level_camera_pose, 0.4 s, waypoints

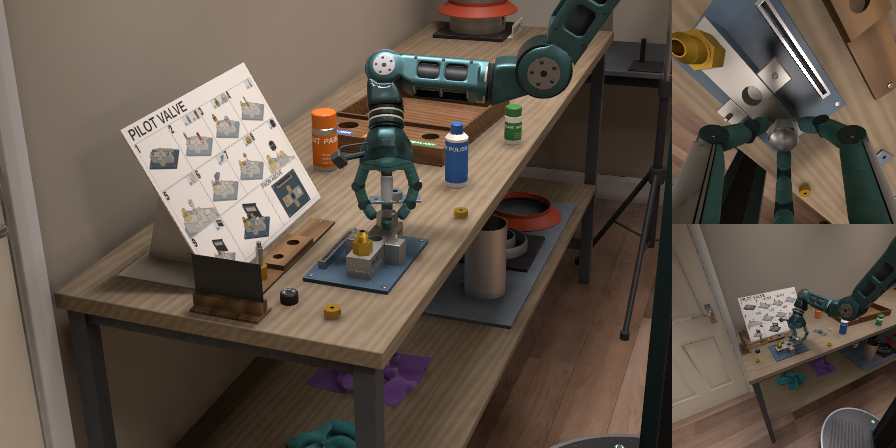R 63 720 1665, -1 100 0, 4 0 100, 41, tips 0 -29 153, 25 15 152, -25 14 153. Base. Camera 1636, -1 40 91, 100 3 0
R516680666499600500504500600041t500500500i500500500m500500500 B500500500

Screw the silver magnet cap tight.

R516680666500600500448500585036t500503500i497499500m503498500
